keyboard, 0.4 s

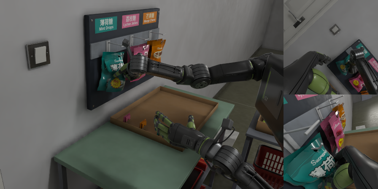R -80 395 1082, -70 58 42, 54 5 84, 16, tips 14 22 124, 16 61 125, 6 44 72, -10 41 64, -21 39 58. L 137 409 734, -14 -2 99, 99 10 14, 96, tips 15 12 123, 21 -106 124, 4 -106 125, -13 -107 122, -28 -104 102. Base. Camera 699, 3 41 91, 100 -6 0

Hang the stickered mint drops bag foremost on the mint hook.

R> z21 thumb -1 -19 2 index -2 24 3 middle 0 0 1 ring 0 0 2 little 0 0 2
